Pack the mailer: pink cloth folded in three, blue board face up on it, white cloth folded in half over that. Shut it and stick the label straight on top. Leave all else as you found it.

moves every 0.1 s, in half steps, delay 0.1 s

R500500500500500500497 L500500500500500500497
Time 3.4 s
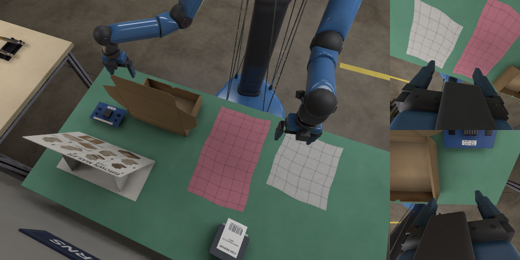C564 R404723434500600500402500517094e477672465 L573694335500600500402500518094e603659406

R508500496500498500500 L502502501500504500500
R522500492499494502493 L502506504498508499493
R544502482499488502500 L504512508498516499500
R565504471499480502497 L505516512497524500497
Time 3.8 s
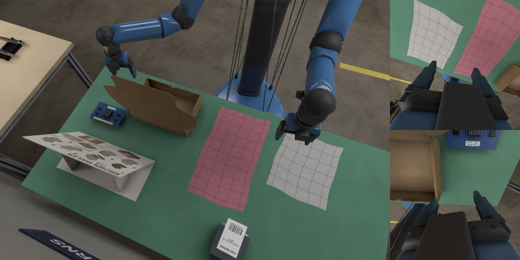C564 R409724432499600500401499512087e481675466 L573696336501600499403501525087e603660407

R579504467497476503500 L509520515496530499500
R586504465497476503497 L507524516495532496497
R587506463499474504500 L506524518497532497500
R587506463497474503497 L504524517497534497497
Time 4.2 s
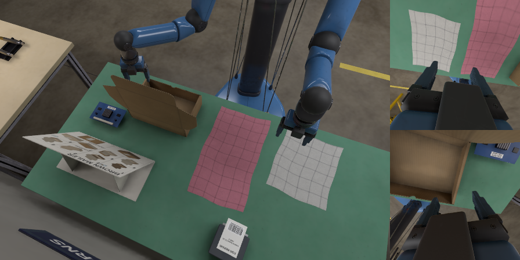C564 R425724425497600498400497496081e492680467 L574700339502600496410503544081e604664411

R587506463497474503500 L504524517496534499500
R587506463497474503496 L504524517496534499496
R587506463497474503500 L507526516497532497500
R589506462497474503497 L507524516495532496497
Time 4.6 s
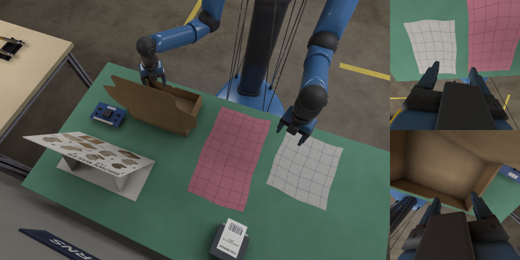C564 R447726416494600495404493473074e508684472 L576707343502600493427506568074e607670418

R589506462497474503500 L506524515494534498500
R587506463499476502497 L504524517496534499497
R587506463499476502500 L504524517497532497500
R586506462496474502497 L504524517497532497497
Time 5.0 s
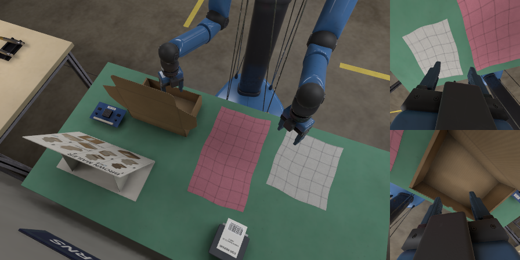C564 R467727407492599493411490455068e516686476 L577712347501599489447510584068e609674424

R586506462496474502500 L504524517497534497500
R589506462497474503496 L506524515496534499496
R589506462497474503500 L507526516496532499500
R587506460497474503500 L506524518497532497500
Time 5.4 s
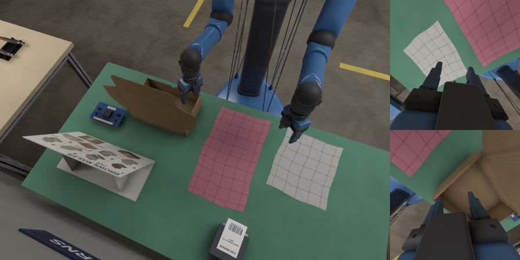C564 R485729400491599490421487440061e519686478 L578717350499599486468513594061e611676428

R589506462497474503500 L504522517495532496500
R589506462497474500500 L504524517494534498500
R586504462497474500500 L504526517496534499500
R587504460497474503500 L506524515497532497500
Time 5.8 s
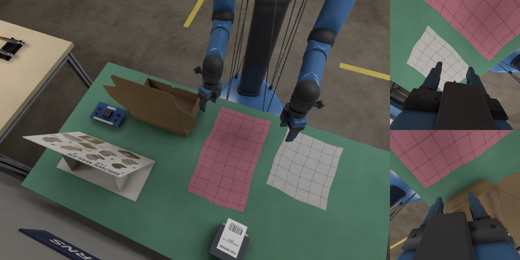C564 R507730390491599486437484424061e521686477 L579723354497599483497517599061e614680435

R590506460497476503500 L504524517497532497500
R589506462497476503500 L504524517496534499500
R586504462497474503500 L506524515496532499500
R582504464499476502500 L506522515497530497500
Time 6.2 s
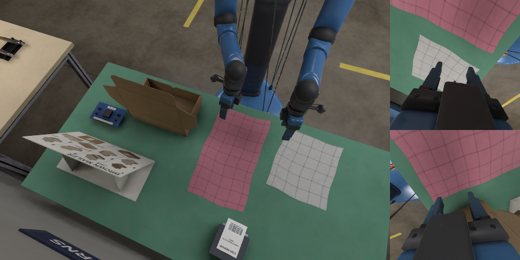C564 R524731383491598483451481415061e523686472 L580728357494598481520519596061e616682439

R565504471497480500500 L503518513497524497500
R545502480497486500500 L502512510498516499500
R525500489500492500500 L501506506498510499500
hold
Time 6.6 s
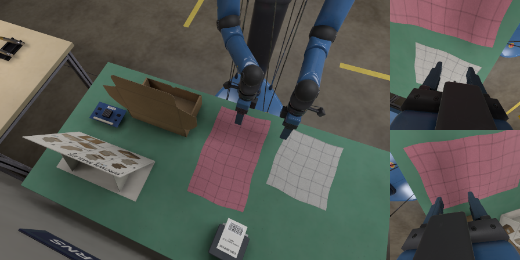C564 R538732377492598481464479409061e526684466 L581732360493598481536521591061e618683443

hold
hold
hold
B500498500
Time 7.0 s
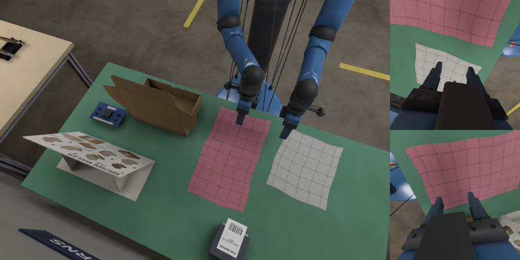C564 R538732377492598481464480409061e526684466 L581732360493598481536521591061e618683444

B503489499
B506475497
L492500501500500500500 B509463496
B510458495
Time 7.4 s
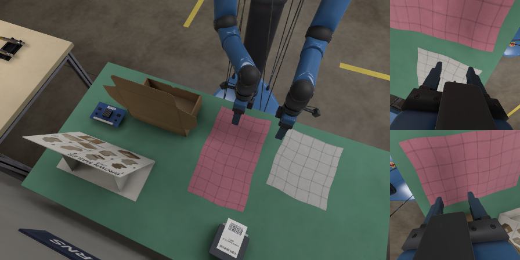C564 R531732377491598481464479409061e520684466 L574732360492598481536521591061e612683443

R488502498 B509462495
B506475497
hold
hold
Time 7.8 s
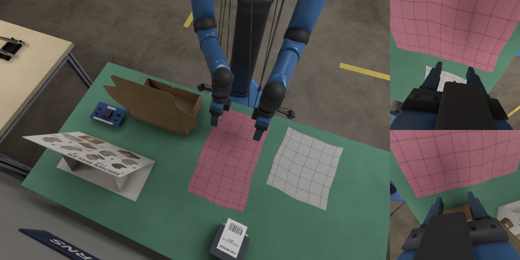C564 R511733376493598481462480410061e503684465 L553732359493598481538520590061e595683442

hold
hold
hold
hold
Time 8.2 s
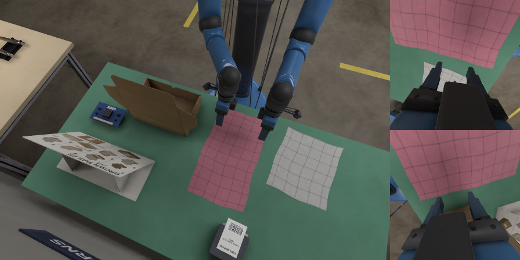C564 R516732376491598481463479410061e504684465 L558732359492598481537521590061e596683442

hold
hold
hold
hold
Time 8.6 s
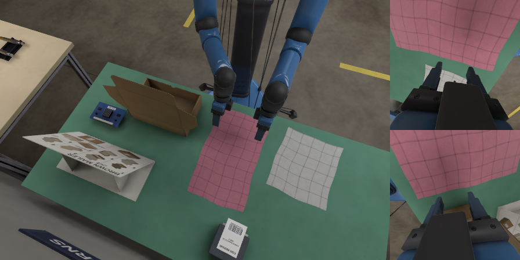C564 R514732376492598481463480410061e504684465 L556732359492598481538521590061e596683442

R501512498503500500500 L501512498503500500500 B500500500
R494530495507500498500 L495530493507500498500
R492552491511500493500 L492550488512500495500
R495568488515500491500 L494566485516500493500
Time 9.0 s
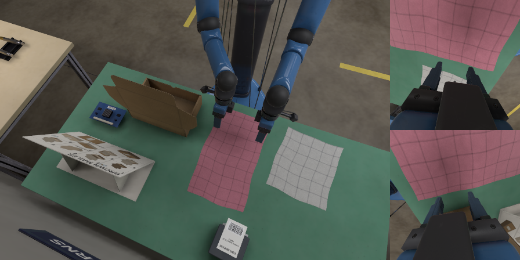C564 R514736376493599485462483409061e504684464 L557737358493599484538517591061e595683440

R500574484516502493500 L499576486516500493500
R501572486516502493500 L501574486516502493500
R500562490512500495500 L500562490514502496500
R499550494508500496500 L498550493507500498500
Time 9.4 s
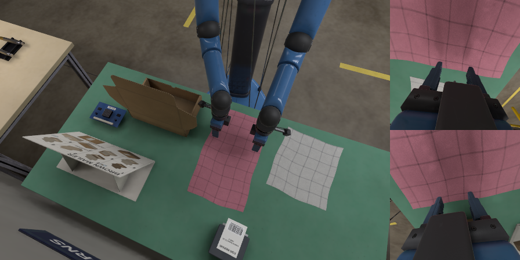C564 R513753372499600497461497408061e504681454 L556753355499600498539503592061e590678429

R498536499 L498536499
R499526502 L499524502500500500500
R500518503 L500518503
R502510501 L502512501
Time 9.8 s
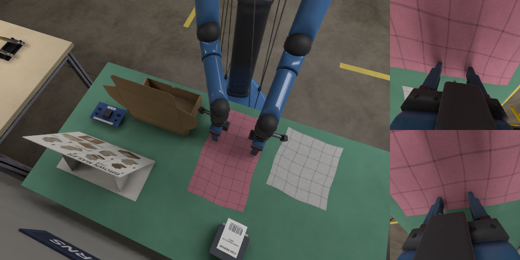C564 R513761372500600500461500408061e504679448 L556761354500600500539500592061e587674423

R501504498
R501504498500500500497 L500506500500500500497
L500506500500500500496
L500506500500500500509
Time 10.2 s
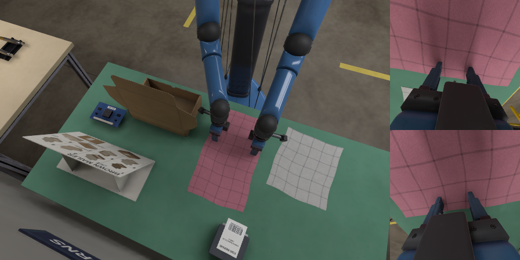C564 R513761372500600500461500408059e504678448 L556761354500600500539500592058e587674422

hold
hold
hold
hold
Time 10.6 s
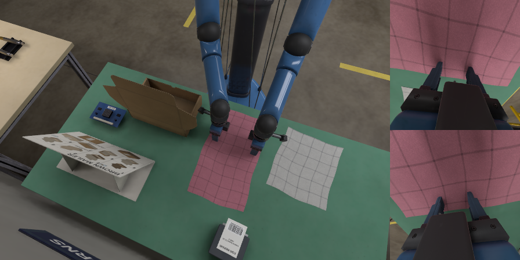C564 R513761372500600500461500408059e504679447 L556761354500600500539500592060e587674422

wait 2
R500504500500500500490 L502506501500500500490
R500504500500500500490 L502506501500500500490
R501504498500500500490 L502506501502500501490
hold
L502506501500500500490
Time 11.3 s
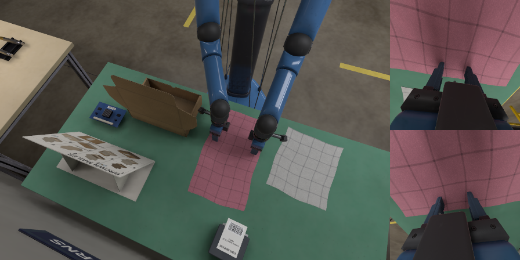C564 R513761372500600500461500408049e505679447 L556761354500600500539500592050e587674421

R500504500500500500490 L502506501500500500490
R500504500500500500490 L502506501500500500490
R500504500500500500490 L502506501500500500490
R500504500500500500490 L500506500500500500490
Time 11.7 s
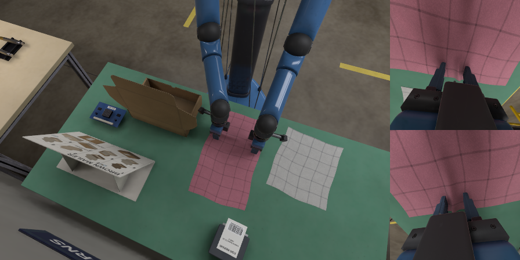C564 R513761372500600500461500408030e505679447 L556761354500600500539500592041e587674422

R500504500500500500490 L500506500500500500490
R500504500500500500490 L500506500502500501490
R500504500500500500490 L500506500502500501490
R498504499500500500490 L500506500500500500490
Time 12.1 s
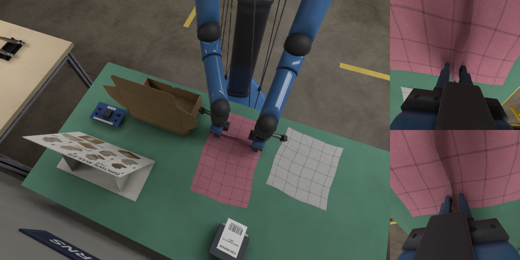C564 R513761372500600500461500408014e505679448 L556761354500600500539500592022e587674422

R498504499500500500494 L502506501500500500490
R500504500500500500495 L502506501500500500492
R498504499500500500495 L500506500500500500493
L500506500502500501494
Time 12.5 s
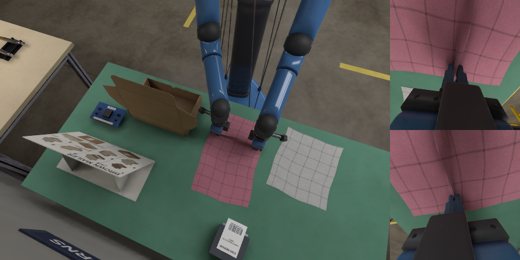C564 R513761372500600500461500408003e505679448 L556761354500600500539500592009e587674422

L500506500502500501495
hold
hold
R498496499499500502500 L501500498499500502500
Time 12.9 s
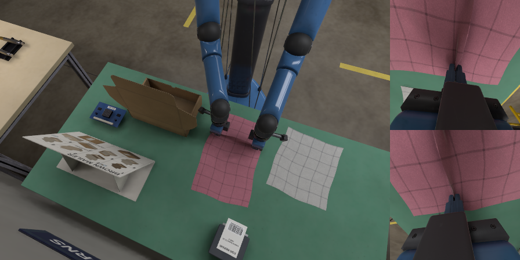C564 R513761372500600500461500408002e505679447 L556761354500600500539500592006e587674422

R498480499496500502500 L501486498496500502500
R500454500492500504500 L500460497492500504500
R502426501488500505500 L500428500485500506500
R501410506482500509500 L503408505480500509500
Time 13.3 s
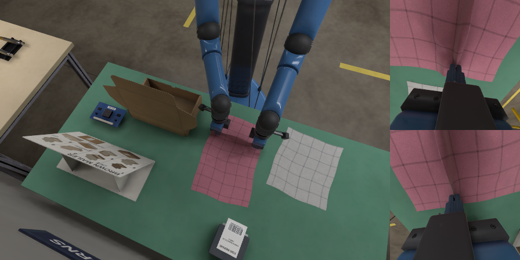C564 R513752372497600493461493408002e504681454 L555752354497600494538507592003e590678429

R501400508478500511500 L505398509477500509500
R502396510475500511500 L505394509474500510500
R501396508474500512500 L504396508474500510500
R499398507473500514500 L502398507474500510500
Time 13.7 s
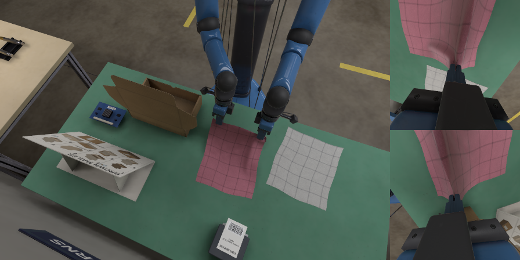C564 R514732373491597477462475411002e504684463 L556732356490597477537525589003e595683440

R499400507474502512500 L499398504473502511500
R495402509476506514500 L493400502474506512500
R487406513474510515500 L482404500476510514500
R479414516476514516500 L469412500476514516500
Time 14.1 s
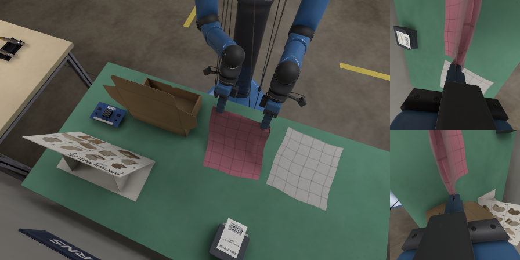C564 R513709375481589459464454419002e504685471 L555710356480589459537545581003e598685448

R472420518476518516500 L457418496476518516500
R469422521476522516500 L451422493476520516500
R467422522478522518500 L448422491476520516500
R467422522478522518500 L448422494476522516500
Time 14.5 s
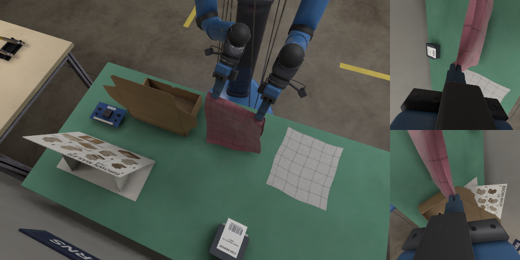C564 R507691380464577447460436434002e504686475 L545691355463577448540564566003e599685449

R468424523478522518500 L450420495476522516500
R471424523476522516500 L451424496479520516500
R471428523479522516500 L454428496479520516500
R475440518483518514500 L461438497481516513500
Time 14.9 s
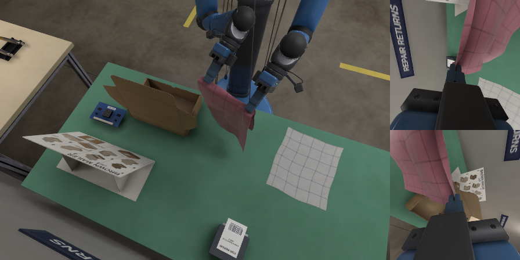C564 R500672386444560442460420456002e504686476 L533672354444560443540580544003e596684445

R483458512487512510500 L473456498487512510500
R489476507492508506500 L484476497492508506500
R495490503 L494490498
L500498500
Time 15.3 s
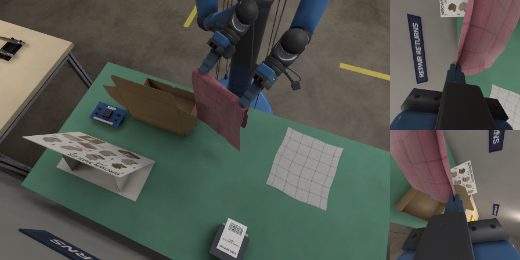C564 R497666387438553442461415464002e505686475 L528666354437553443539585536003e595683443

R502500501500500500500
hold
hold
hold
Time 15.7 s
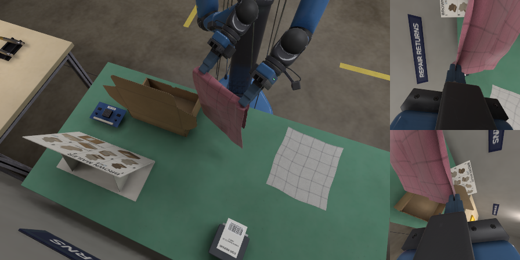C564 R497666387438553442461415464002e505686475 L528666354437553443539585536003e595683443

hold
hold
hold
B500499500
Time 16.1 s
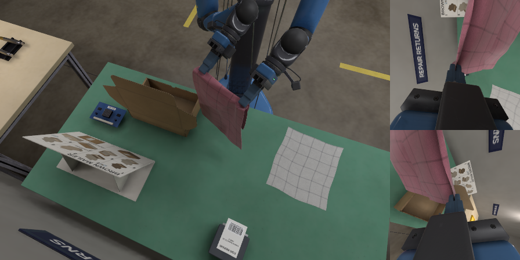C564 R497666387438553442461415464002e505686475 L528666354437553443539585536003e595683443

B498496502
B495492505
B493487507
B491483509
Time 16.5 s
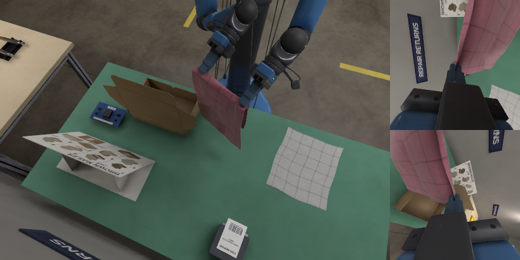C564 R496666388438553442462415463002e502686477 L528666355438553442538585537003e593683446

B489479511
B487476513
B485473515
B483469517
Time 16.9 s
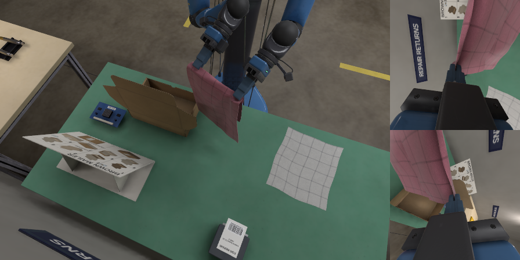C564 R491666394441553439463415462002e494686482 L524666362441553440537585539003e585683455

B482466519
B481463520
B479460521
B478458522
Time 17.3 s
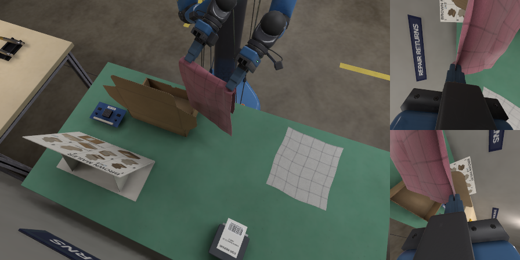C564 R483666402445553436466415460002e480686490 L517666372444553436534585541003e573683469

B477457524
B477456525
B476455525
B476454525
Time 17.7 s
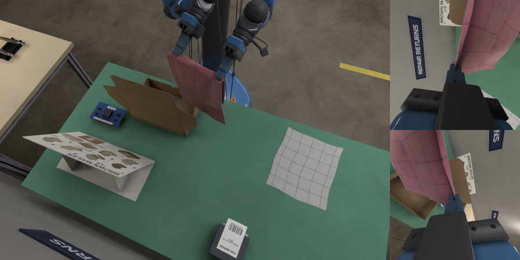C564 R473666409449553432469415457002e467686496 L510666382449553432531585543003e561683480

B476454525
B476454524
B476454524
B477456524
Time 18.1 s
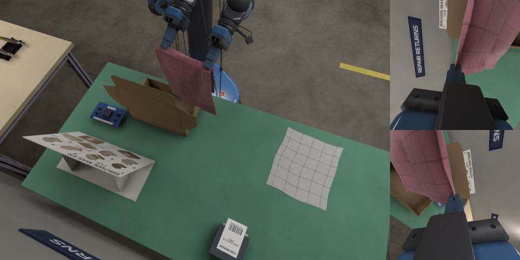C564 R461666417455553428472415455002e449686503 L500666393454553429528585545003e544683495

B478458524
B479459522
B480461521
B481464520
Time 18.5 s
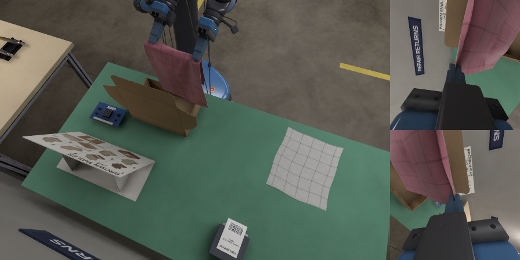C564 R449666424461553425476415453002e427686510 L490666403460553425524585547003e523683509

B482467518
B484470516
B486474515
B488477513
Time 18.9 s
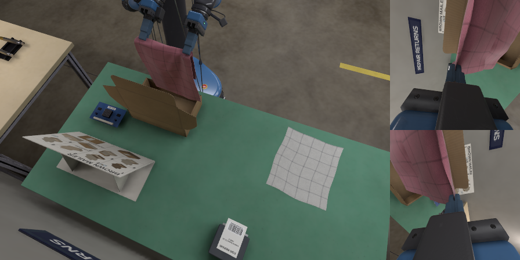C564 R440666429465553423478415452002e414686513 L482666409464553423522585548003e510683517

B489481510
R501500498 B491485508
L503500500 B494489506
B497493504
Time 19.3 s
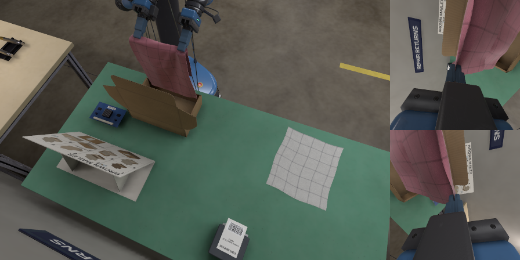C564 R436666431467553422479415451002e407686514 L478666413466553422521585549003e503683521

hold
hold
hold
hold
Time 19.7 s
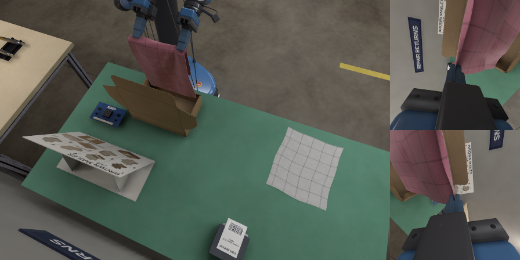C564 R436666430467553422480415451002e407686514 L478666412466553422520585549003e502683522

hold
hold
hold
hold
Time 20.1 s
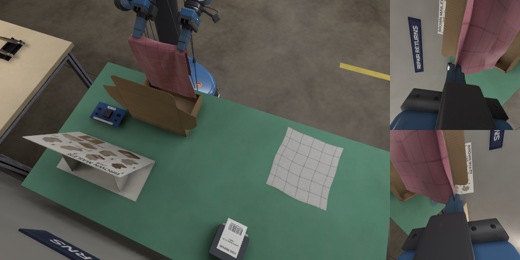C564 R436666431467553422479415451002e407686514 L478666413466553422520585549003e502683522

hold
hold
hold
hold
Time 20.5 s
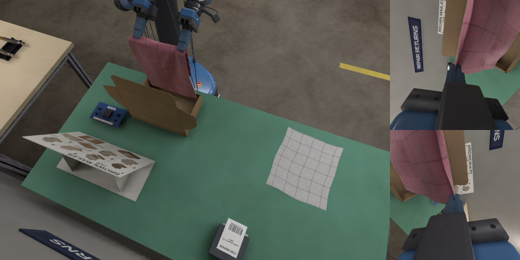C564 R436666430467553422480415451002e407686514 L478666413466553422520585549003e502683522

hold
hold
hold
R500516500 L500516500
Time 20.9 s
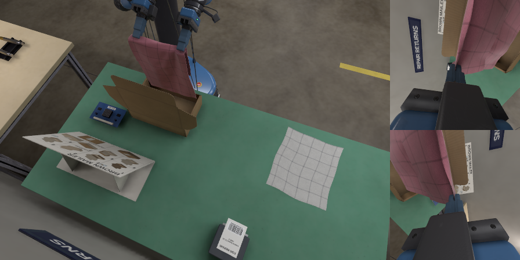C564 R436666430467553422479415451002e407686514 L478666413466553422520585549003e502683522

R500534500 L500534500
R498558499 L501558498
R498578496 L499578494
R495586488504500498500 L496584486501500498500
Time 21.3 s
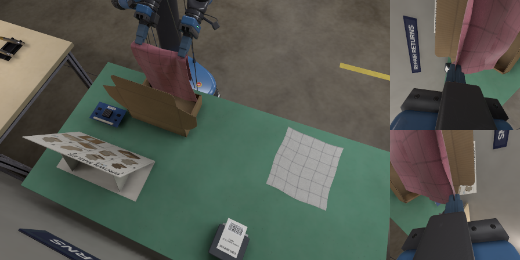C564 R436678430467553422480415451002e401686519 L478679412466553422520585549003e503685528

R491582480507500498500 L492580478505500497500
R486574467509500495500 L487572466509500495500
R480566455512500495500 L483564455512500495500
R478562451512500495500 L481560451512500495500
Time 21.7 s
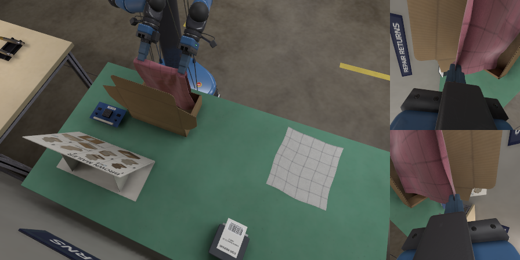C564 R434693424468558425477419447002e399686521 L476693406468558425523581553003e502685527

R478560451514500493500 L481558451512498495500
R477560452515500494500 L480558452514498493500
R477558452515500494500 L480556452514500493500
R478558451514500493500 L478556451515500494500
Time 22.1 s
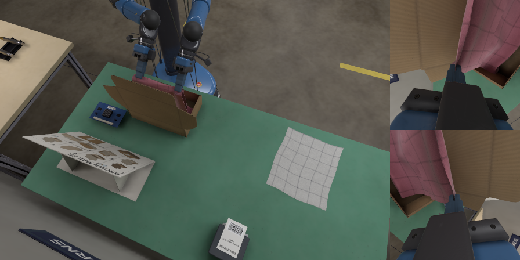C564 R428709412471568433473427437002e402686516 L470709394471568433527573562003e499680511

R478558451514500493500 L478556451515500494500
R477558452514500496500 L481556451514500493500
R480556455512500495500 L484556456512498495500
R489554475511500496500 L491552477511498496500
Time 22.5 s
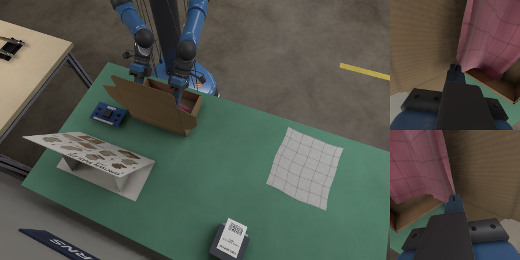C564 R424722401474576440470435430002e405685508 L466722383474576440530565570003e495672497

R497550500508500496500 L500548500508500496500
R510546529 L513544529
R520542551503500500500 L522540549501498498500
R524540556503500500500 L524540556501498498500
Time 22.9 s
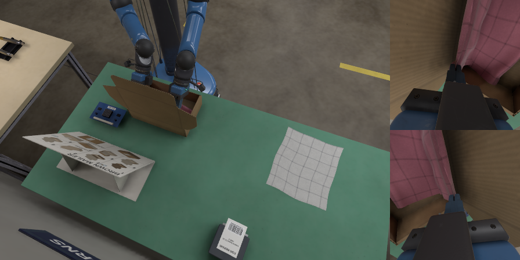C564 R426733406475579443469438428002e404686510 L468733388476579444531562573003e496674499

R521540553504500498500 L524538553501500498500
R519540547504500498500 L520540545504500498500
R517540540505500497500 L518540538507500498500
R516538537507500498500 L516538534507500498500
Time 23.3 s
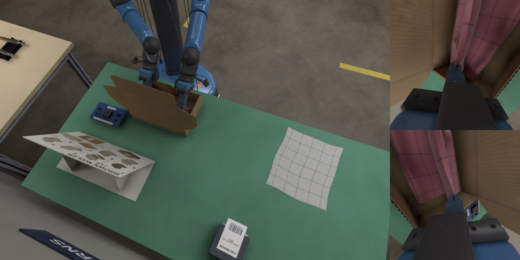C564 R430741416477580445468441426002e402686516 L472742398476581446532559574003e498678508

R513534534507500498500 L516532531505500497500
R511526527 L512524526
R508516519504500498500 L509514518501500498500
L504506508
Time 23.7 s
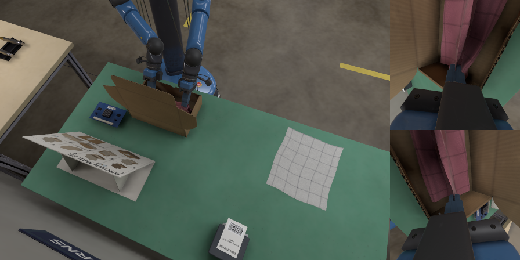C564 R433747422478583448467444424002e401686517 L475747404478582448533557576003e499680511

R500502503 L502502501
hold
hold
hold
